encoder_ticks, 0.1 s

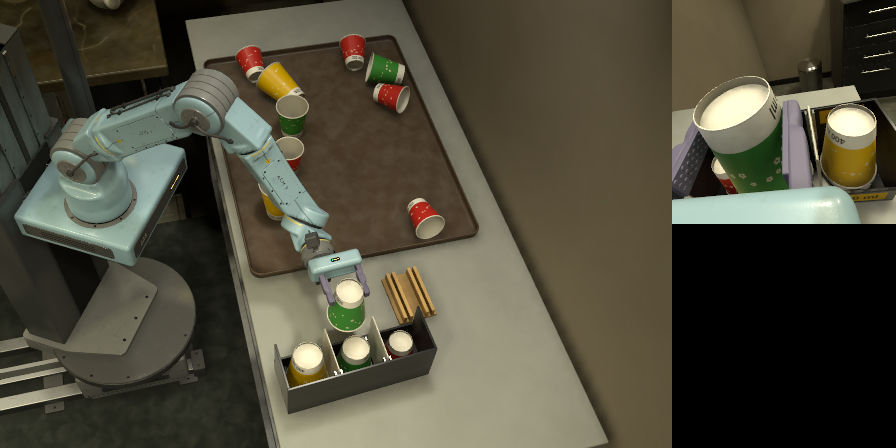R joints 1 44 -2 105 -147 83 -49, 680 -182 1044, 57 -82 0, -82 -57 0, 59. Torso joints 525. Base. Camera 831 -904 2335, -12 56 -82, 96 29 5
2059,2550,2021,3239,379,2998,1492,59,525,0,0,2048

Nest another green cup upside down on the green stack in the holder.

2078,2566,2020,3204,377,2972,1492,59,525,0,0,2048
